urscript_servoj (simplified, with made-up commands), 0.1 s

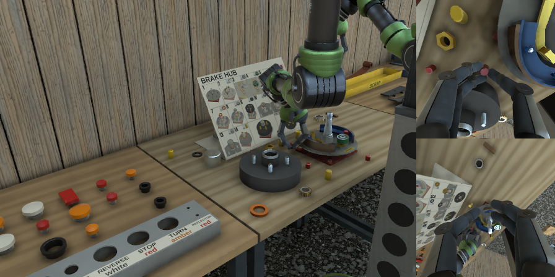R joints 18 -14 137 32 -96 135, 379 -258 283, 0 0 -100, -80 -60 0, 18, tips 0 -18 145, 12 17 147, -12 17 146. L joints -30 -7 90 35 -102 63, 310 22 52, 1 1 -100, -85 -52 -1, 3, tips 0 12 144, 12 -13 147, -12 -4 145. Torso joints 837. Base. Camera -429 914 618, 73 -54 -43, -61 -79 -5
right: servoj([0.3187, -0.2492, 2.3833, 0.5588, -1.6713, 2.3639])
right: rq_move(220)
right: set_thumb([0.000, -0.018, 0.145])
right: set_index([0.012, 0.017, 0.147])
right: set_middle([-0.012, 0.017, 0.146])
left: servoj([-0.5197, -0.1169, 1.5760, 0.6028, -1.7889, 1.1016])
left: rq_move(248)
left: set_thumb([0.000, 0.012, 0.144])
left: set_index([0.012, -0.013, 0.147])
left: set_middle([-0.012, -0.004, 0.145])
set_torso([0.837])
set_base([0.000, 0.000, 0.0000])

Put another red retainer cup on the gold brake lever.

right: rq_move(219)
right: set_middle([-0.012, 0.016, 0.146])
left: servoj([-0.6172, -0.1158, 1.7483, 0.6517, -1.7688, 1.3979])
left: rq_move(255)
left: set_thumb([0.000, 0.006, 0.141])
left: set_index([0.012, -0.004, 0.144])
left: set_middle([-0.012, -0.003, 0.145])
